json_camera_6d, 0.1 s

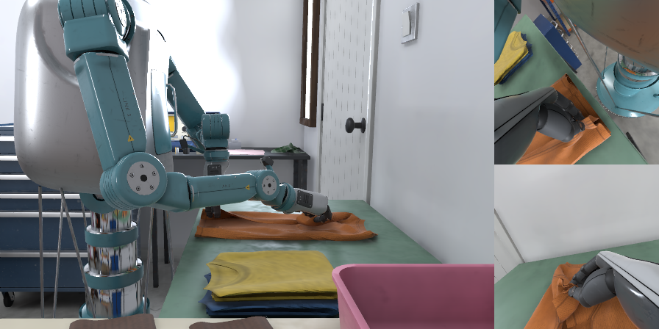R 166 125 1043, 19 45 87, 97 4 -24, 0, tips 14 44 122, 20 56 125, 4 55 124. L -90 123 1092, -2 79 62, -8 -62 78, 0, tips 15 -45 122, 22 -55 125, 4 -51 124. Base. Camera 1097, 1 -99 -15
{"right": {"position": [0.166, 0.125, 1.043], "rotation": [0.146, -0.889, 0.433, 0.971, 0.044, -0.236], "gripper": 0.000, "thumb": [0.014, 0.044, 0.122], "index": [0.020, 0.056, 0.125], "middle": [0.004, 0.055, 0.124]}, "left": {"position": [-0.090, 0.123, 1.092], "rotation": [-0.997, 0.035, -0.071, -0.078, -0.618, 0.783], "gripper": 0.000, "thumb": [0.015, -0.045, 0.122], "index": [0.022, -0.055, 0.125], "middle": [0.004, -0.051, 0.124]}, "base": [0.000, 0.000, 0.000]}

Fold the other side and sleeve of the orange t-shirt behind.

{"right": {"position": [0.166, 0.123, 1.043], "rotation": [0.143, -0.898, 0.416, 0.969, 0.041, -0.245], "gripper": 0.000, "thumb": [0.020, 0.073, 0.106], "index": [0.020, 0.033, 0.114], "middle": [0.004, 0.045, 0.119]}, "left": {"position": [-0.090, 0.123, 1.092], "rotation": [-0.997, 0.035, -0.071, -0.078, -0.618, 0.783], "gripper": 0.000, "thumb": [0.020, -0.075, 0.105], "index": [0.019, -0.031, 0.113], "middle": [0.004, -0.043, 0.119]}, "base": [0.000, 0.000, 0.000]}
